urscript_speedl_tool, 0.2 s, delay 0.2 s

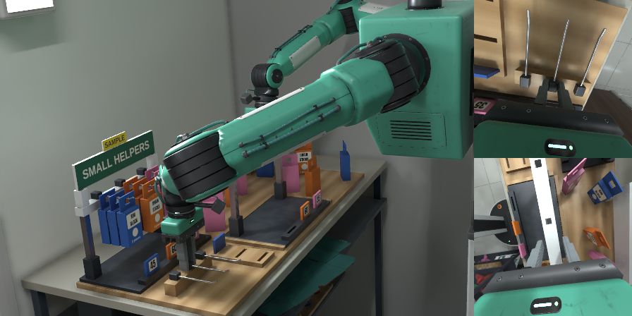R 34 524 1752, -12 97 -23, -88 0 47, 40. L -165 664 1369, 1 100 0, -46 0 -89, 20. Base. Camera 724, -2 29 96, 100 8 0

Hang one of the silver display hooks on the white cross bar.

speedl(in_tool([0.001, 0.001, -0.052, 0.00, 0.00, 0.00]), a=5) # right
rq_move(157) # right
speedl(in_tool([0.001, 0.001, -0.029, -0.01, -0.01, 0.00]), a=5) # left
rq_move(224) # left
set_base([0.000, 0.000, 0.00])
